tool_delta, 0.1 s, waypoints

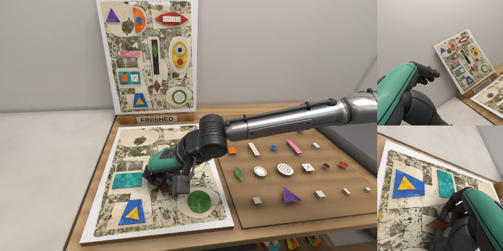R -52 397 272, 1 100 0, -93 1 37, 10, tips 18 28 107, 18 63 108, 6 43 69, -10 41 61, -22 40 55. L -401 115 128, 37 75 56, -15 64 -76, 96, tips 15 12 123, 21 -106 124, 4 -106 125, -13 -107 122, -28 -104 102. Base. Head -9 26. Camera 418, 2 59 81, 100 -3 0

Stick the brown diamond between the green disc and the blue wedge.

R499502505499500499497t499502499i500497499m500500500r500500500l500500500 L501500499500500500500 B500500500 E501502
